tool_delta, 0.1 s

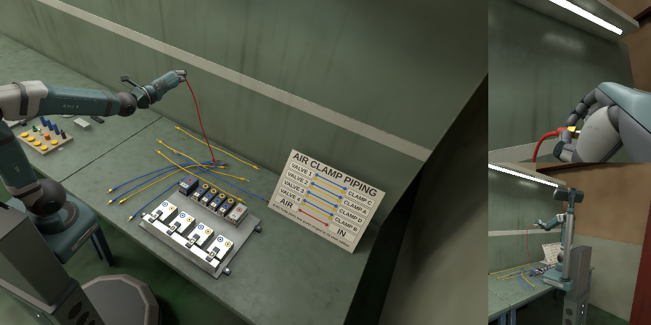R -179 573 1000, 33 40 86, 78 -63 -1, 2, tips 20 34 107, 19 57 108, 6 45 62. Base. Camera 1156, 6 70 72, 100 -9 0

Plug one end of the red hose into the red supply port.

R473456518502500498498t501520487i504481486m500500500 B500500500
